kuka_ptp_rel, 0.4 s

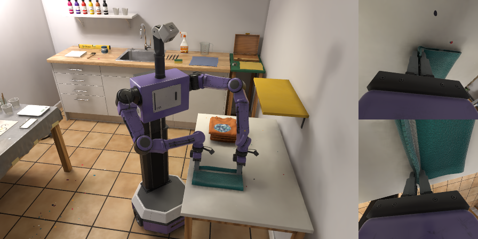R joints 53 7 91 90 8 112 -2, 392 51 24, 14 -12 -98, 74 -64 18, 13. L joints 103 28 28 82 -49 -35 -92, 560 247 25, 13 -12 -98, 74 -65 17, 9. Torso joints 809. Base. Camera 1299 -654 1094, -72 45 -53, 53 85 0

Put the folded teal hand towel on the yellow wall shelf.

R: PTP_REL {A1 4.28, A2 0.88, A3 0.46, A4 3.24, A5 1.88, A6 4.45, A7 -0.82}
R: GRIP(5.9)
L: PTP_REL {A1 4.68, A2 0.89, A3 -0.07, A4 2.93, A5 1.31, A6 -2.33, A7 0.91}
L: GRIP(4.1)
